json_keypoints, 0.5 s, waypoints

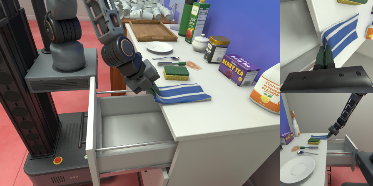R 381 -316 822, 66 0 -75, 75 0 66, 3. Camera 219 -758 1158, 19 78 -60, 98 -19 7
{"arm": {"points": [302.1, -315.6, 912.2, 372.6, -315.9, 814.5, 389.6, -315.9, 829.4]}}

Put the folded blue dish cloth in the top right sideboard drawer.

{"arm": {"points": [362.7, -308.0, 1074.3, 372.1, -307.8, 954.3, 391.9, -304.6, 957.6]}}
